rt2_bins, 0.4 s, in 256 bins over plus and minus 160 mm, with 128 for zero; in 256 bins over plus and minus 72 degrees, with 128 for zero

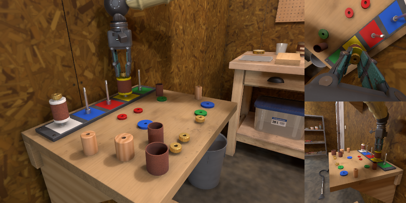R 887 -503 998, 0 0 -100, 99 16 0, 25. Base. Camera 631 208 1165, 19 -91 -37, -98 -19 -4

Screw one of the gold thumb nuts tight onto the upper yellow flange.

0 129 128 128 128 128 56 218 128 128 128
